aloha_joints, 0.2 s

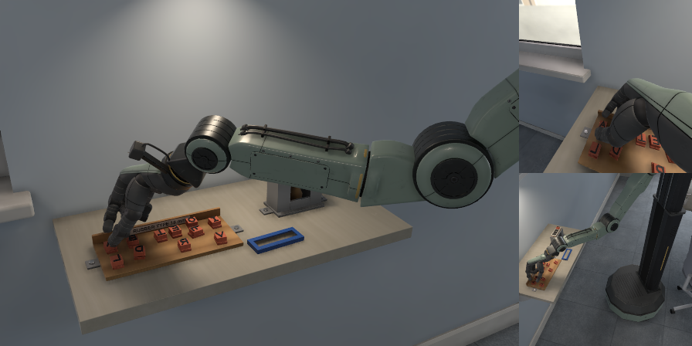R joints -16 35 61 -15 -49 66, 843 217 51, 31 45 -84, 83 -56 1, 13, tips 20 33 149, 21 79 150, 8 52 90, -13 49 79. Torso joints 715. Base. Camera 252 764 511, 44 -80 -41, -87 -49 1
[-0.284, 0.604, 1.064, -0.253, -0.859, 1.157, 0.11, 0.020, 0.033, 0.149, 0.021, 0.079, 0.150, 0.008, 0.052, 0.090, -0.013, 0.049, 0.079, 0.715, 0.000, 0.000, 0.000]

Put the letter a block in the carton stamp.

[-0.280, 0.617, 1.019, -0.256, -0.828, 1.163, 0.11, 0.020, 0.034, 0.149, 0.021, 0.079, 0.151, 0.008, 0.052, 0.090, -0.013, 0.049, 0.080, 0.715, 0.000, 0.000, 0.000]
